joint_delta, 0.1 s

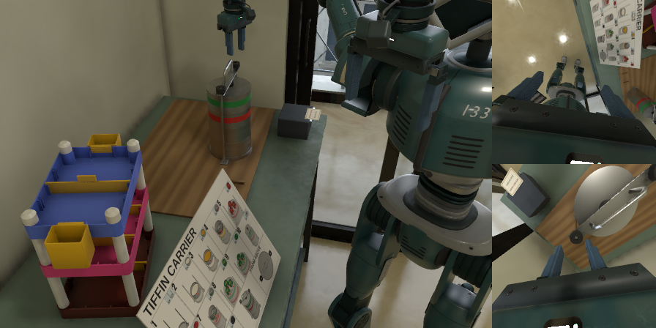R joints 59 133 -82 66 -66 85 17, -18 -751 335, -1 0 -100, 99 12 -2, 42. L joints 153 10 -111 78 -30 100 -120, 352 16 586, 0 0 -100, 0 -100 0, 110. Torso joints 502. Base. Camera 889 318 916, -53 -60 -60, -74 67 -1

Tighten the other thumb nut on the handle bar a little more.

R509497484511497484508500 L500499500499500500500500 B500500500
